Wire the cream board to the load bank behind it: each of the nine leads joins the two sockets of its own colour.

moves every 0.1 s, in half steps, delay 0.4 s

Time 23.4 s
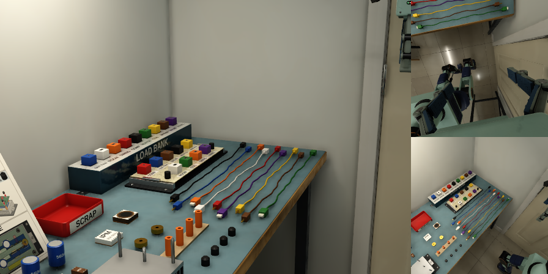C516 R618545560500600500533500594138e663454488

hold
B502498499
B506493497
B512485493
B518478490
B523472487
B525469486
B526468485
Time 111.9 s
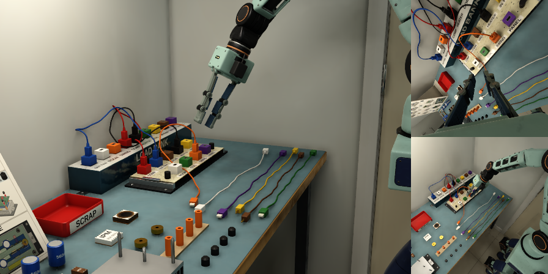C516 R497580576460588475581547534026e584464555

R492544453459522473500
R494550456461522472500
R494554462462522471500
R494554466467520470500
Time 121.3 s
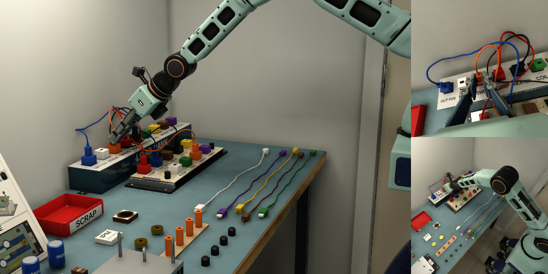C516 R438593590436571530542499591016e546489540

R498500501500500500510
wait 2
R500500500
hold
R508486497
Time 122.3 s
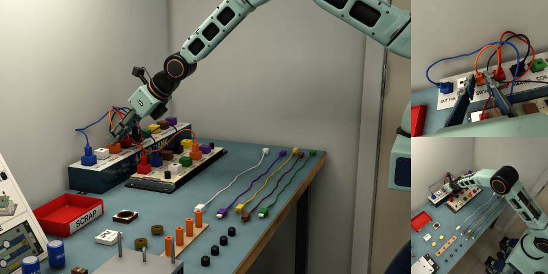C516 R439591589436571530542500591026e547488540

R546440467452522497500
R551464458449524496500
R557488453448524495500
R564504448448526492500
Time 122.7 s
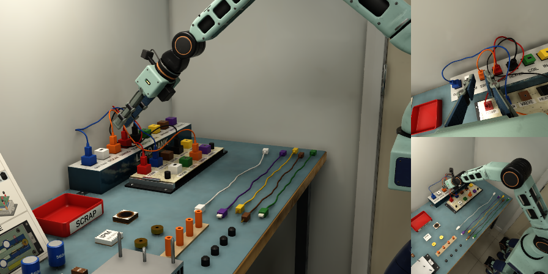C516 R446578586438575522549516586026e558476543

R562510450450526491500
R563516447450526488500
R561518451452524487500
R561520451453526485500
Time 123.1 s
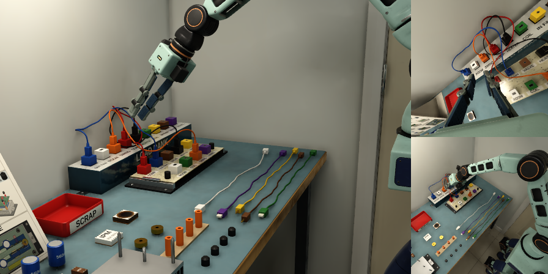C516 R459573576443582504565542563026e569469548

R561524451454526483500
R558528451454526480500
R558534451453526478500
R556538452455526477500
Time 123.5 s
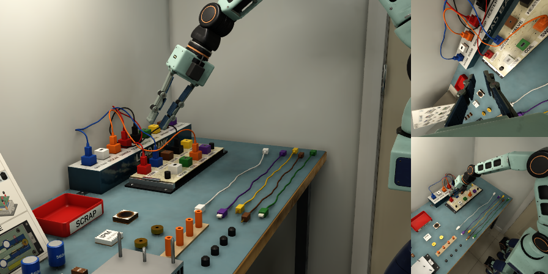C516 R474577563450585482581553527026e575467552

R553544454456526476500
R549550455459524473500
R546558457458524472500
R539562462460524470500
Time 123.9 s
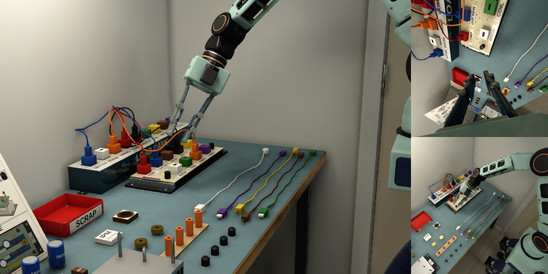C516 R486585552458583462590542493026e577468556

R533564467464522472500
R525560473472516476500
R518554481478510481500
R510538487487506490500
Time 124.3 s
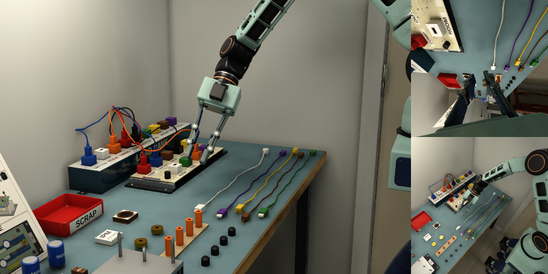C516 R495598543467576445593516466026e573475563

R504524492496504495500
R502510496
R502504499500500500500
hold
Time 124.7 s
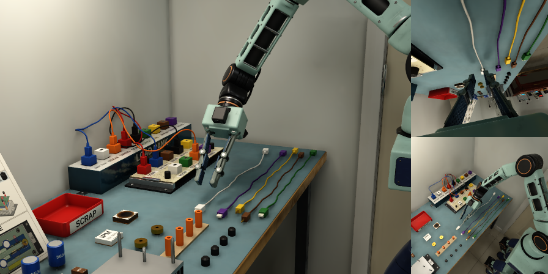C516 R499607540471571436591501458026e568485569

hold
hold
R497500492
R494502482
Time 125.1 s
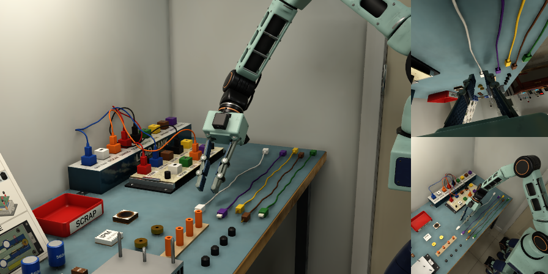C516 R499609539470571436591500458026e567486569

R491506469
R491510462499500498500
R488518461
R489526466
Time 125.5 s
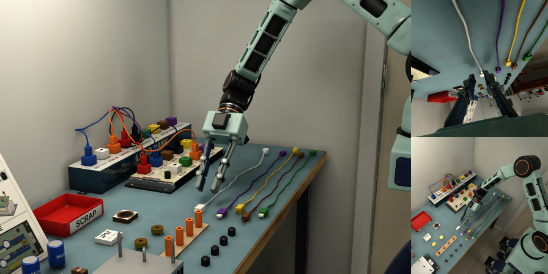C516 R498609537470571436591500458026e567486569

R492526476
R496518488
R496510495
R499504498
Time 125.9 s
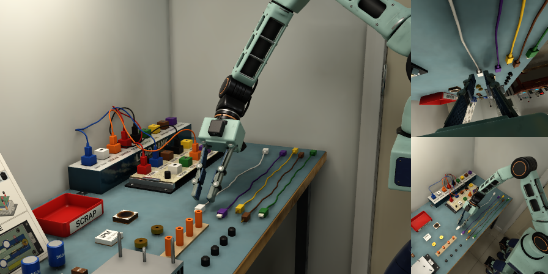C516 R496613529471571436591499458026e563489568

hold
R500504497500500500474
hold
hold
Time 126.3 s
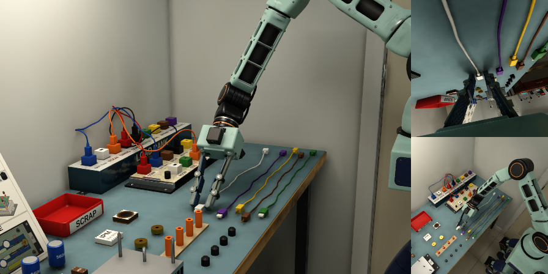C516 R495615528471571436591499458025e562491568

hold
hold
hold
hold
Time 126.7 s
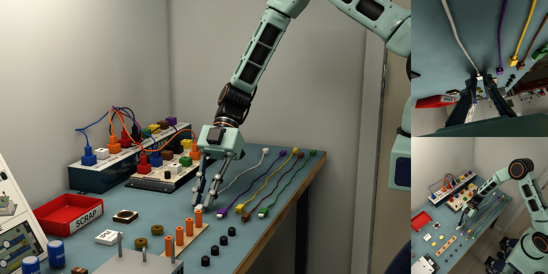C516 R495615528470571436591500458016e562491568

hold
R506484501504498502500
R511460504508494507500
R517436509519488515500
R521424511528482524500
R521416511534478527500
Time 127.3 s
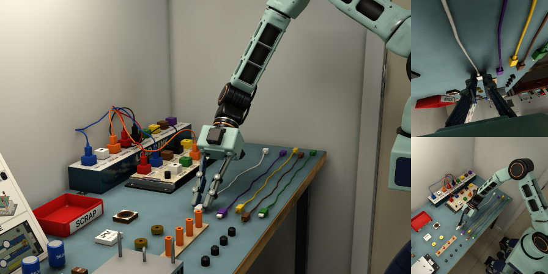C516 R496614528470572437591501458016e563489568

R521414514539476528500
R521412517541474527500
R519414521539476525500
R512416529541474524500
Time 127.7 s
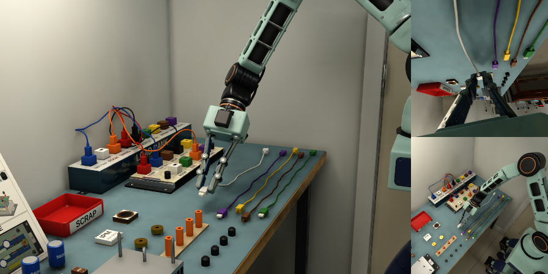C516 R499601530466577446593519468016e575472560

R508422537541474521500
R495440549543474520500
R483462563545474519500
R469486572543474517500
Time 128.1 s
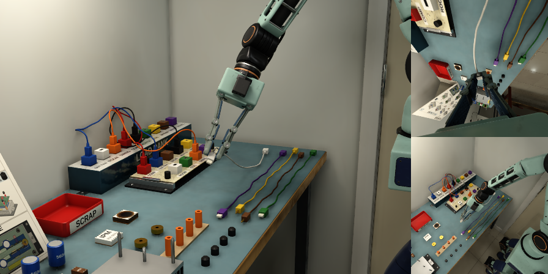C516 R503581534458583464590544496016e592456544

R459502574545474516500
R455510573545474513500
R451512571549474511500
R448514567549476511500
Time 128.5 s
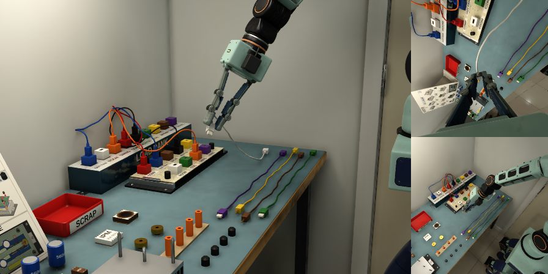C516 R502570546450585483580552530016e598452536

R447520563549476511500
R453538554549476508500
R458558544549476505500
R472572529548480503500
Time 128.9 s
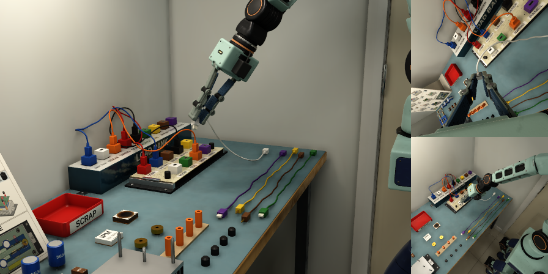C516 R490572563443582504564541565016e591455541

R485578517545482503500
R493574508534486502500
R498564504520492500500
R501544502
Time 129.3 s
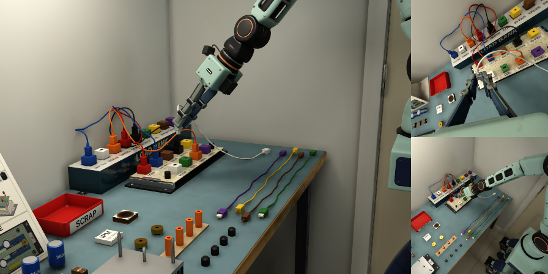C516 R482582573438576520550519584016e578462544

R502526499503500500500
hold
hold
R500500500
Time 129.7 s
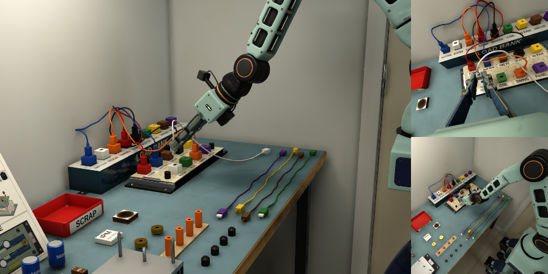C516 R480597575435570530542500591016e566470545

hold
hold
R500502500
R500506500499500498500
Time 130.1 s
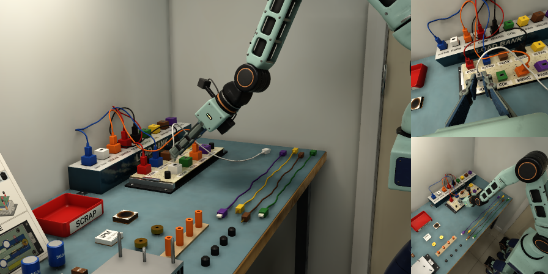C516 R480598575435570530542500591016e565471546

R501510502
R501510502
R501510502502500499500
R500508500
R502510499
R502512499499500498500
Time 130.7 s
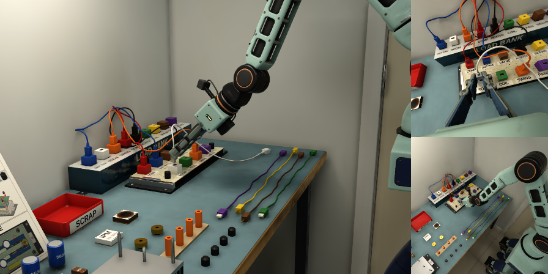C516 R480600575436571530542500591016e564472546

R502514499498500497500
R502518499
R503522498496500495500
R503524498
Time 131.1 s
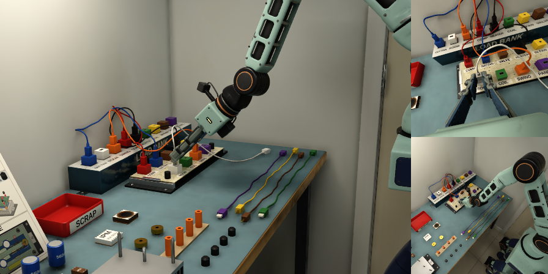C516 R480601575436570531542499591016e563473546

R505528496498500494500
R506526498498500494500
R508530497497500492500
R508536497495500491500
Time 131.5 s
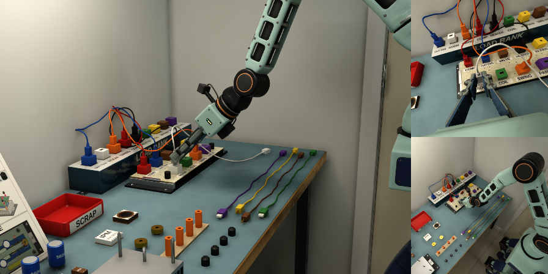C516 R480603575437571530542500591016e562474547

R500502500499500496500
hold
hold
hold
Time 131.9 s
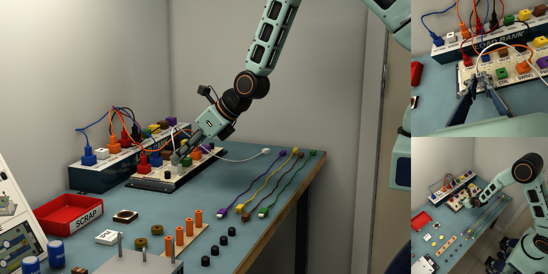C516 R480603575436570530542500591016e562475547

hold
hold
R502500499499500498500
R500498500
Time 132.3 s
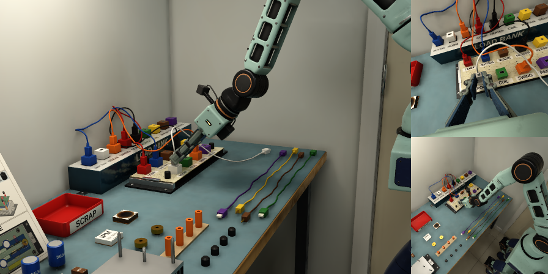C516 R480603575437572530542499591016e562474546

hold
hold
R502498499500500500510
hold
hold
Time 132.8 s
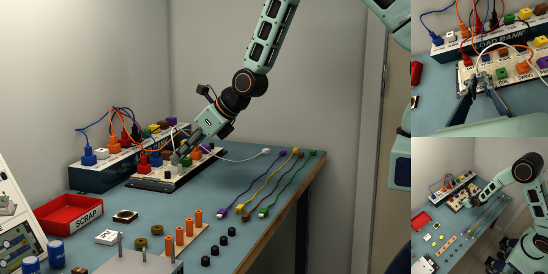C516 R480603575437572530542500591016e563474547

hold
R506490498
R517472492502500499500
R528450491507496492500
R537428492516490478500
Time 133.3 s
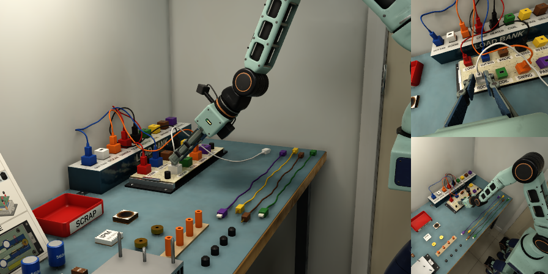C516 R481602575437572530542500591026e563473546

R536428498520488470500
R527442502515488471500
R520458513515488473500
R519462518515488473500
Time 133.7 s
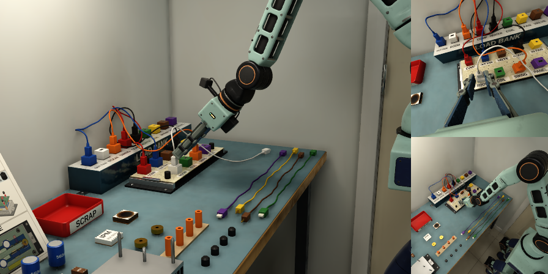C516 R485595574440574531540494591026e570464536

R532468531517484467500
R546478550521480459500
R556492563522478453500
R557500565522478450500
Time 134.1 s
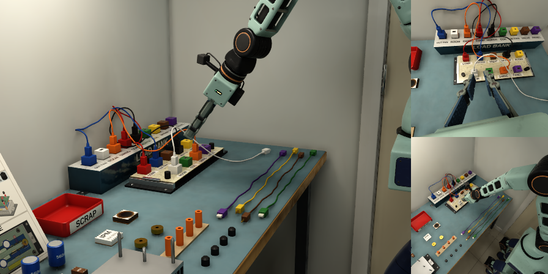C516 R491583575453581535527476593026e572460515

R559508563519476450500
R559512563517476449500
R557518565514476449500e451538502
R555522561511476449500e449544506
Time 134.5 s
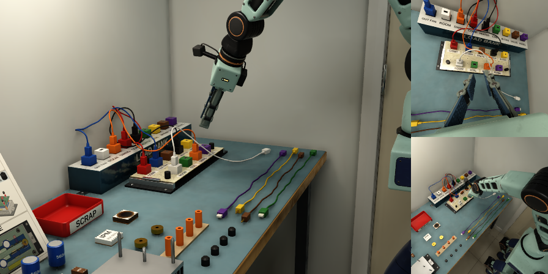C516 R502578585474587541502458591026e567464506

R555530559509476450500e447548513
R554538557507476450500e445552517
R550546552504476449500e443562521
R546554550503476448500
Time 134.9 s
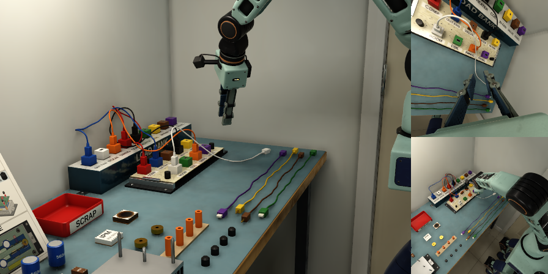C516 R514581599499588548468454583026e557471507

R541560544501478449500
R535564536499480453500
R530564530497484460500
R520554523498488471500
